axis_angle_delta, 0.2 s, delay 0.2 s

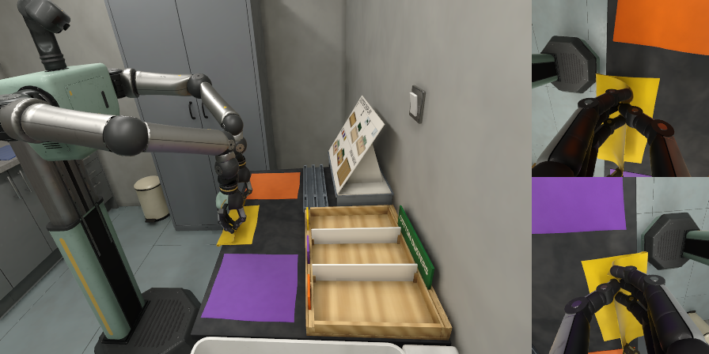R 567 -99 63, -9 1 -100, -100 0 9, 0, tips 0 -9 144, 23 -4 143, 0 5 147, -23 -3 145. L 562 89 63, -9 1 -100, 100 0 -9, 0, tips 0 6 144, 23 6 144, 0 -7 149, -23 3 145. Base. Camera 848 -936 682, -15 88 -45, 99 11 -11

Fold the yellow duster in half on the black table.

right position: 3.2 -0.1 -3.9; rotation: -0.14 0.99 -0.07 2.4; thumb: 0.0 1.0 -0.5; index: 0.0 0.0 0.0; middle: 0.0 -1.0 -0.4; ring: 0.0 -0.3 -0.2
left position: 3.1 0.2 -3.8; rotation: -0.07 1.00 0.01 2.4; thumb: 0.0 -1.1 -0.5; index: 0.0 0.0 0.0; middle: 0.0 1.3 -0.5; ring: 0.0 0.3 -0.1
base: 0.0 0.0 0.0
